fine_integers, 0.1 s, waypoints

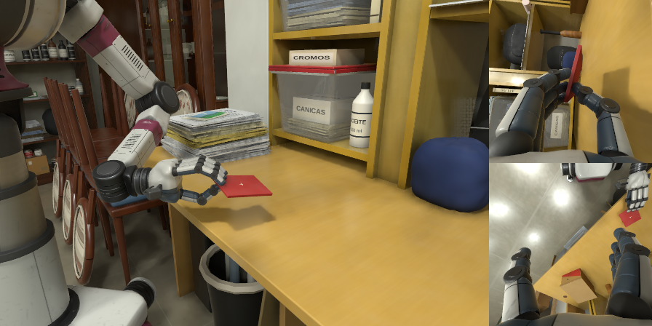R 452 -188 464, 0 0 -100, 0 100 0, 126, tips 0 -75 145, 23 74 147, 0 74 147, -23 74 147. L 450 136 103, 99 14 0, 0 0 -100, 0, tips 0 10 144, 23 -6 147, 0 -8 146, -23 -9 146. Camera 631 -498 362, -18 93 -32, 98 18 -2
45249,-18797,46450,-17,-31413,-17,12610,0,-7533,14508,2303,7365,14673,0,7365,14673,-2303,7365,14673,44989,13641,10256,-12759,11089,-11056,18,0,1003,14398,2303,-647,14652,0,-786,14647,-2303,-934,14584

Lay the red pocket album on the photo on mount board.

45246,-18736,46357,-22,-31422,-9,12610,0,-7528,14510,2303,7360,14675,0,7360,14675,-2303,7360,14675,43191,18083,12194,-12752,11078,-11054,11,0,-1290,13104,2303,716,14050,0,477,14048,-2303,330,14038
